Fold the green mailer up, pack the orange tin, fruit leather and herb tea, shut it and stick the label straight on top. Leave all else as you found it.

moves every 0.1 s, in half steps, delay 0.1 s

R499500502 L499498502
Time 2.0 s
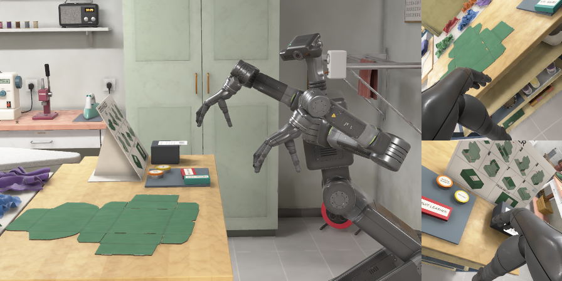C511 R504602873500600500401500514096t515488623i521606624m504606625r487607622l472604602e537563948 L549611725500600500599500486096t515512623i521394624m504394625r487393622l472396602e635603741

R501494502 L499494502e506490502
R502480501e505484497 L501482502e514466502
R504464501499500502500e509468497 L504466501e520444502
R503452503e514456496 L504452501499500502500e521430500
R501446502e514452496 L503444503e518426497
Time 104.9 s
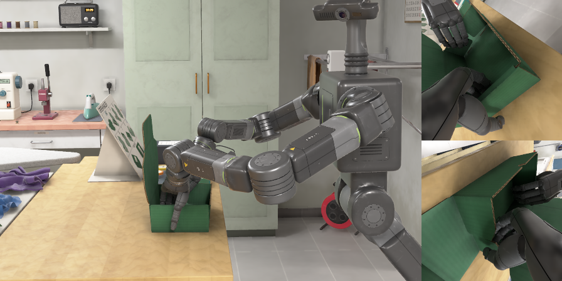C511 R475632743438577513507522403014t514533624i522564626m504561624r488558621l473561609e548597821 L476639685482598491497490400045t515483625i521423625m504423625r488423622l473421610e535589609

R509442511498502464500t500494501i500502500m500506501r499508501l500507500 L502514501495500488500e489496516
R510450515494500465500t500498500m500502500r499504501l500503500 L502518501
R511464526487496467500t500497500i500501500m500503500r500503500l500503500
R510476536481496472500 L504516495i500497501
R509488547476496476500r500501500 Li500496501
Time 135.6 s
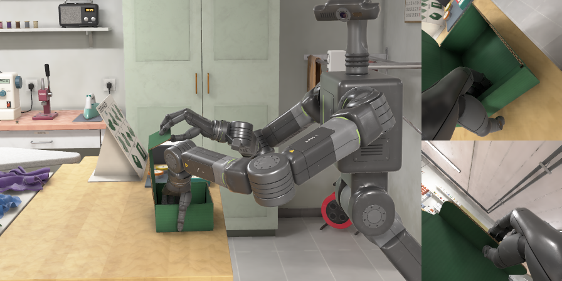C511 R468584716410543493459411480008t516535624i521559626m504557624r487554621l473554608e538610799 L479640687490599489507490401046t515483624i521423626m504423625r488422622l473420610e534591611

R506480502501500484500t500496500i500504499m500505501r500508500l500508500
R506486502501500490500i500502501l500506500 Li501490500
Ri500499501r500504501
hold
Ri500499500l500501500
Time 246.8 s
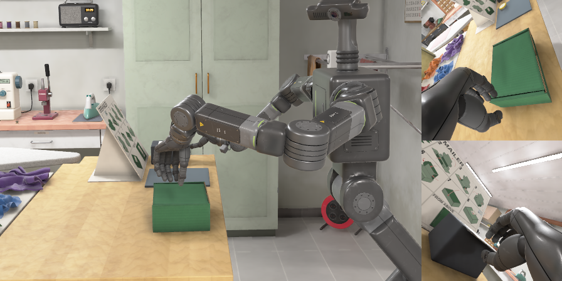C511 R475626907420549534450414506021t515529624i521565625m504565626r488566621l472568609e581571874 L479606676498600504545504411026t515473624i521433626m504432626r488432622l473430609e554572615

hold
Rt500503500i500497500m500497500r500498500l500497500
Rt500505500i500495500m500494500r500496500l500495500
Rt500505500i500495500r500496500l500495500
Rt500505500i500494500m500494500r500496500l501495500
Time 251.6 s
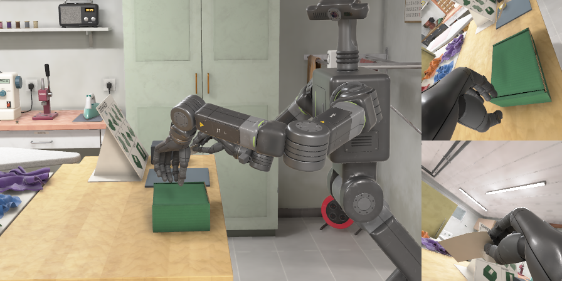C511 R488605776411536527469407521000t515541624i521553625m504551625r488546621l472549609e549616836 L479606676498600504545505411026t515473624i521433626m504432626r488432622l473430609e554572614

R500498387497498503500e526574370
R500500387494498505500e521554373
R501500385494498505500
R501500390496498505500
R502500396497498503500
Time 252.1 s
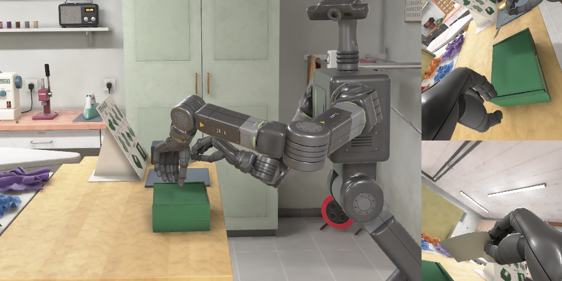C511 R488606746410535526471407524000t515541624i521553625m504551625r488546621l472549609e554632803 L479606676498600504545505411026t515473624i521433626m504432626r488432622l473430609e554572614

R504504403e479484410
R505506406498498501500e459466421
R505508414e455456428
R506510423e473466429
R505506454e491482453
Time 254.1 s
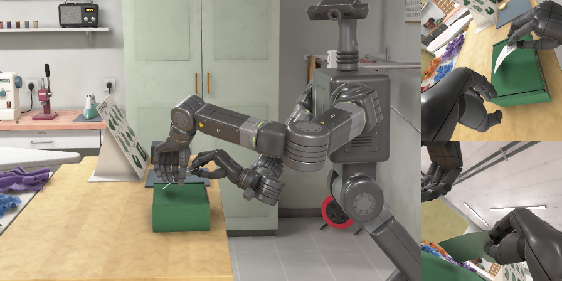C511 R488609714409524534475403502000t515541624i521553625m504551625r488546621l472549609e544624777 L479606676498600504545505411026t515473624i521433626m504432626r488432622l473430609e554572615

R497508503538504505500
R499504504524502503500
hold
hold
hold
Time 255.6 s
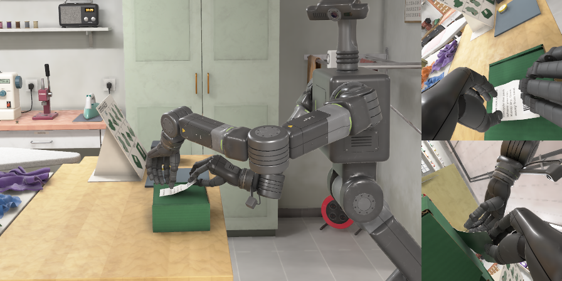C511 R488617715419543541448416485000t515541624i521553625m504551625r488546621l472549609e545625778 L470618712498600504545504411026t515473624i521433626m504432626r488432622l473430609e535578634

L501522502
L502520501
L502522501
L504528501
L504528501
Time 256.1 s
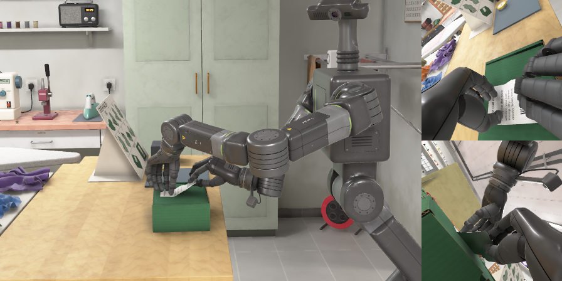C511 R488617714420544541447417485000t515541624i521553625m504551625r488546621l472549609e545625778 L470623713497600504545505411026t516473624i521433626m504432626r488432622l473430609e535581635

hold
hold
Rt500507497i499493497m500497498
Rt500502499i500498499m500499499 Lt499501502
Rt500499500i500501500m500501500r500501500
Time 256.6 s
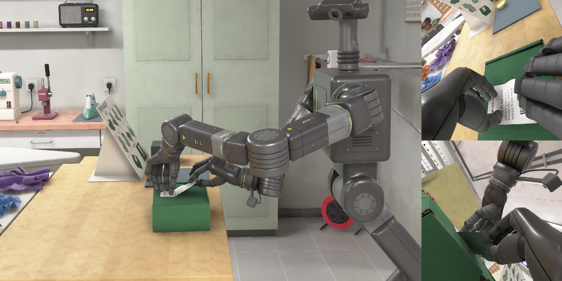C511 R488617714420544541447417485000t515541624i521553625m504552625r488546621l472549609e545625778 L470623713498600504545504411025t515473624i521433626m504433625r488432622l473430609e534581635

Rt500499500i500501500m500501500r500502500l500502500 L502528501
Rt499498500i500502500m500502500r500503500l500503500
Rt499498500i500503500m500503500r500503500l500504500 Lt499502501
Rt498494500i500506500m500508500r500507500l500506500 L502530501
Rt498492500i500506500m500508500r500511500l500512500
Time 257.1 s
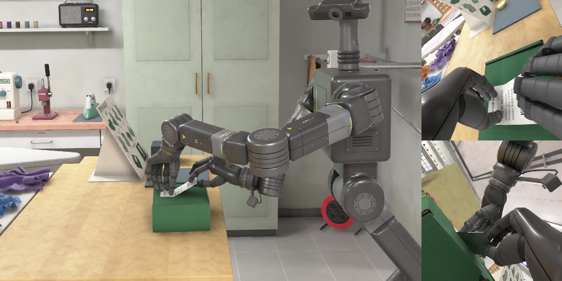C511 R489617714420544541447417485002t516538624i521556625m504554625r488550621l472552609e545625778 L470622713498600504545504411025t515473625i521433626m504432626r488432622l473430609e534580635

Rt498492500r500511501l500509500 Lt499502500
Rt498493500l500507500
R499498502i500501500
R505496504t497497500
R512496503t497499500
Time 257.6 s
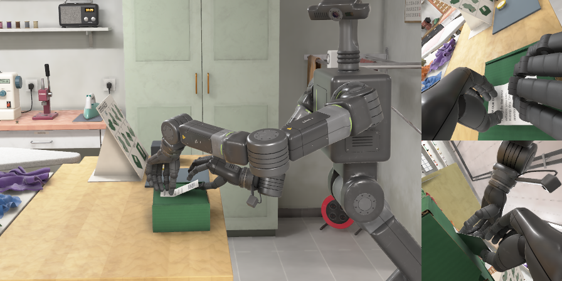C511 R489617714420544541447417485018t517528624i521561625m504562625r488561622l472564609e545625778 L470622713498600503545504411026t515474624i521433626m504432626r488432622l473430609e534581635

R516494503t496500500
R518492503t494502499
R516494503
Rt491502499
Rt490502499 Lt496501501
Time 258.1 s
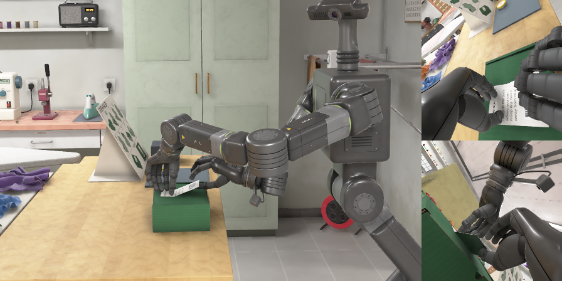C511 R491617715420543541447416485017t519529624i521561625m504562625r488561622l472564609e546626778 L470622713498600504545504411026t517474624i521433626m504432626r488432622l473430609e534580635

Rt491502499
Rt501502500
R495500503t504501500
R493500504t504501501
R493500508
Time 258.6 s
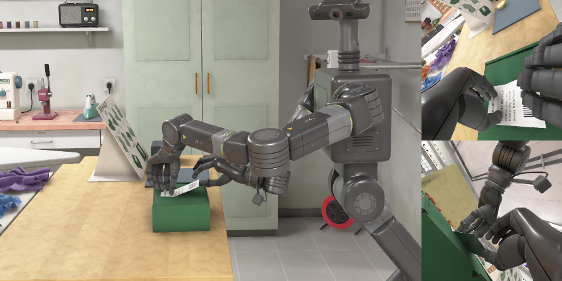C511 R492616715420544541447416485015t513531624i521561625m504562625r488561622l472564609e546626778 L470622713498600504545504411026t515473625i521433626m504432626r488432622l473430609e534581635

R493500508
R494500507
R494500505
Lt498502500
hold
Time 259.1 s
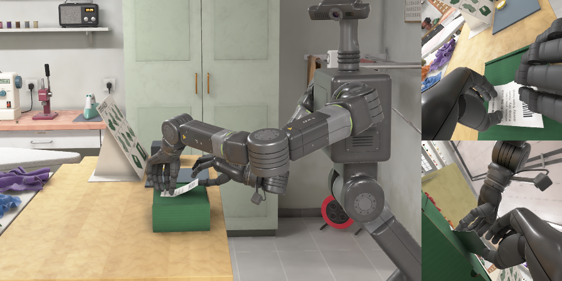C511 R492616716420544541447417485014t515532625i521561625m504562625r488561622l472564609e546626779 L470622713498600504545504411026t515473625i521433626m504432626r488432622l473430609e534581635

hold
hold
hold
R496502501
R493502502
R493502502
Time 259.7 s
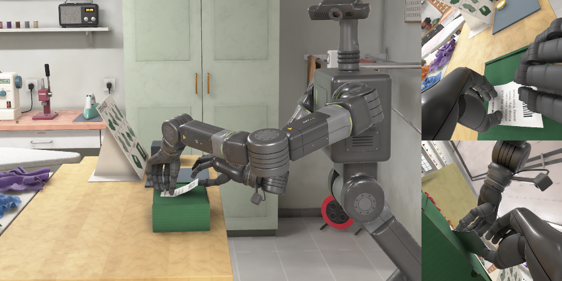C511 R491616716420544541447416485014t515532625i521561625m504562625r488561622l472564609e546626779 L470623713498600504545504411026t515474624i521433626m504432626r488432622l473430609e534581635

hold
hold
R498502501t500502500r500498500l501499500 Lt498501502
R496504501t500506500i500496500m500496500r500494500l501495500
R495506503
R495506503t500506500i500495500m500496500r500494500l500495500 Lt498502501
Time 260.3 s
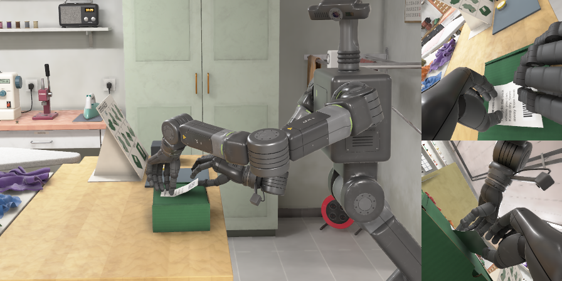C511 R491616716420543541447416485012t515534625i521561625m504561625r488559622l473562609e546626779 L470622713498600504545504411026t515473625i521433626m504432626r488432622l473430609e534581635

Rt500506500i500495500m500495500r500494500l500495500
R498504501t500505500i500495500l500495500
Rt500504500i500495500m500495500l500495500 Lt498502500
Rt500502499i500499499m499500500r500498499l500496500
Rt501508497i499496498m500500499 Lt499503500
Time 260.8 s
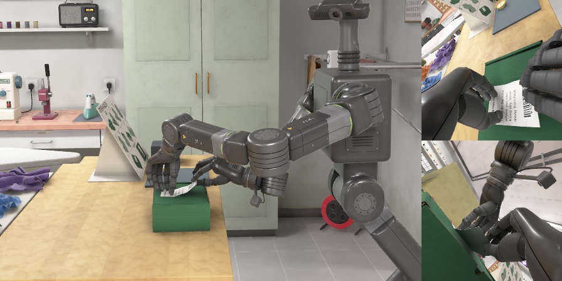C511 R491617716420544541447417485000t515540625i521555626m504554625r488551622l472554609e546626779 L470622713498600504545504411025t515473625i521433626m504432626r488432622l473430609e534580635

Rt502515494i499493497m500498499
R494500505t502518493i499490496m501497498
R496500507t502516494i499489496
R497500510i499488495m500497498r500499500l500499500 Lt498502500
R497500510t501514494m500497499
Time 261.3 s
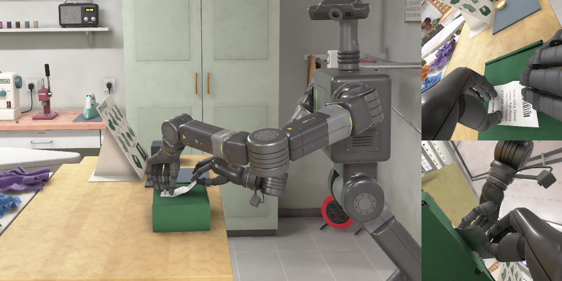C511 R491617717420544540447416485000t515544624i521555626m504553624r488550621l472552609e546626780 L470622713498600504545504411026t515474624i521433626m504432626r488432622l473430609e534581635

hold
Lt498503501
R498502508
Rt500513495
hold
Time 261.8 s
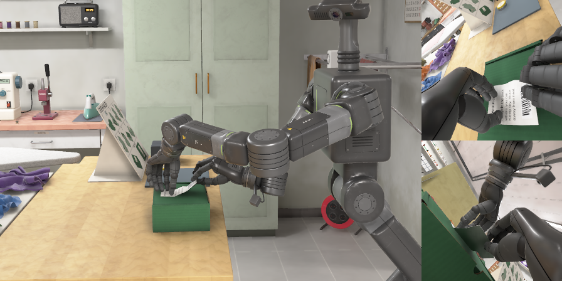C511 R491617717419544540447416485000t516545624i521555626m504552624r488549621l472551609e546627780 L470623713498600504545504411026t515473624i521433626m504432626r488432622l473430609e534581635

R496500505t500507497i500494498m500499499 Lt497503502
Rt500500499i500501500m500501500
Rt500499500r500501500l500501500
Rt500498500i500502500m500502500r500502500l500502500
Rt499498500i500502500m500503500r500503500l500503500
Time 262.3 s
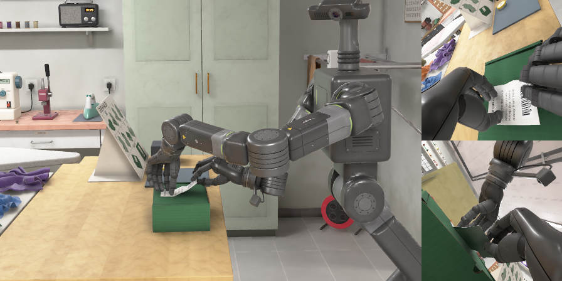C511 R491617717420544540447416485000t517544623i521557626m504553624r488549621l472551609e546627781 L470622713498600504545504411026t515473625i521433626m504432626r488432622l473430609e534581635

Rt499496500i500503500m500503500r500504500l500504500 Lt498503501
Rt498489501i500505500m500507501r500511500l500509500
Rt497487501i500503500r500509500
Rt497487501r500507500l500507500
Rt496490501l500505500
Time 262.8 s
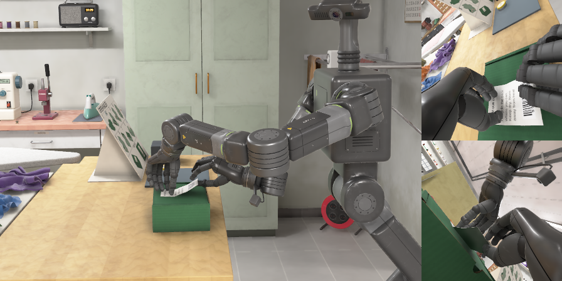C511 R491617718420544540447416485009t517536624i521561626m504560625r488559621l472560609e546627781 L470622713498600504545504411025t515473625i521433626m504432626r488432622l473430609e534581635

R501500504t496493500l500503500 Lt498504500
R507498504t495495500
R512496503t494497500
R518492503t493499500e498498499
R518492503t492500500 Lt496503501
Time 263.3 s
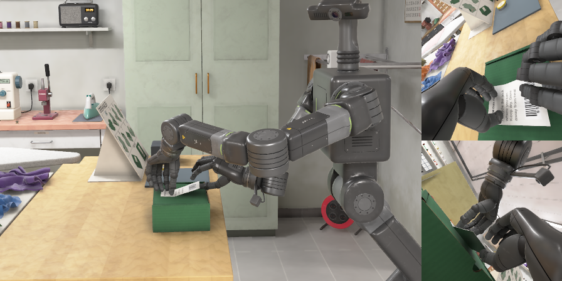C511 R491617718420544541447417485019t519528624i521562626m504561625r488562621l472564609e547627781 L470623713498600504545504411026t516474624i521433626m504432626r488432622l473430609e534581635

Rt496502500
Rt502504500 Lt496503501
Rt503504500
Rt503503500
hold
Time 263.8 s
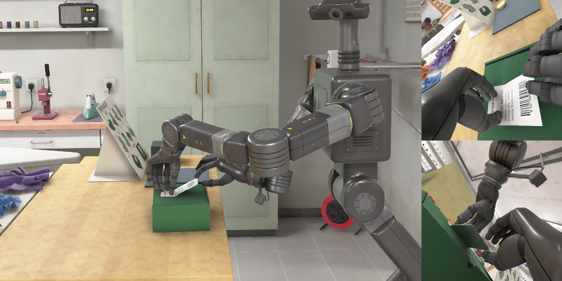C511 R494616718420544541447416485016t513530624i521562626m504561625r488562621l472564609e546627781 L470623713498600504545504411026t514474624i521433626m504432626r488432622l473430609e534581635

hold
R515500505496494499500 L500516500499500498500
R531502509490490499500 L498504501497500497500
R535506515481482501500e526524539 L493496504496500499500
R531510515476476503500e535528552 L487490502498500499500t498503501
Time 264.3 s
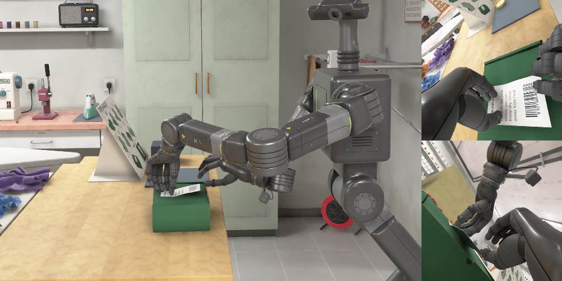C511 R497617718418545536447416486014t515532624i521562626m504561625r488562621l472564609e548628783 L470623713499600502545502411026t514474624i521433626m504433625r488432622l473430609e534580636

R528512517474472503500e532524562 L483492501
R526512516474472503500 L483496501t502498500
R526514516474474503500 L487508500
R522520517476476503500 L493512502t502497499
R509544517482482503500 L499510502
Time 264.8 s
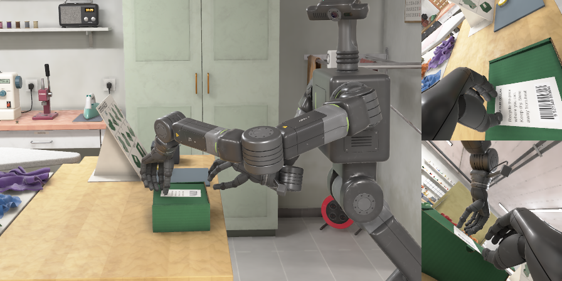C511 R504620721413548506452413493014t515532624i521562626m504561625r488562621l472564609e554633798 L466622713500600501545501411028t514476625i521433626m504433625r488432622l473430609e532580639

R495564517489490501500e510500543
R483558514496496501500e503498524 Lt501497500
R479538508 L502510501t501496500
R485516502 L516510503
L530510503t501495499
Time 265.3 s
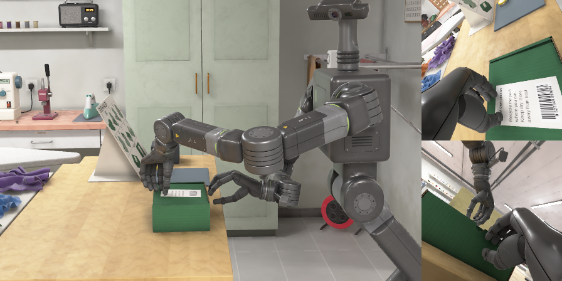C511 R503632724412547493453412496014t515532624i521562626m504561625r488562621l472564609e556633807 L466622713499600501545501411028t514476625i521433626m504433625r488432622l473430609e532580639

L541510504
Ri500502500 L543510504t504499500
Rm500502501 L550510507499502498500t501501500i500500499e515498479
Ri500505501 L555510510t500502501m503506499
R493502504 L561512512m505511498
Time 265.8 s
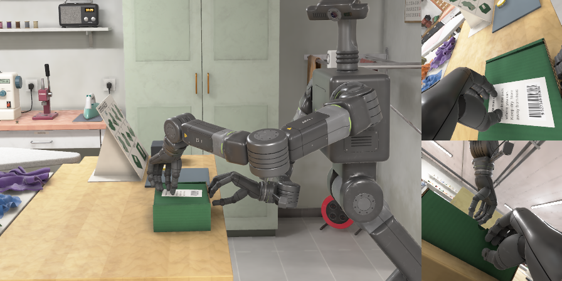C511 R503632723412546493454411497011t515532624i521558624m504558623r488562621l472564609e556633807 L472622713497600501546503411028t516471624i521433626m500424627r488432622l473430609e535580634

Ri500507502m500506503r500501501 L562514514m507517496
Ri501508503m500508504 L566514516i500500501m510522495
Ri501509503m500509504 L570514519m513526495
Ri501511503m500510505r499504502 L573514522m515536491
R501498502500500500500i501513503m500512505r499505502 L499498502500500500500t500507500i500494500m516539490r500493500l500492500
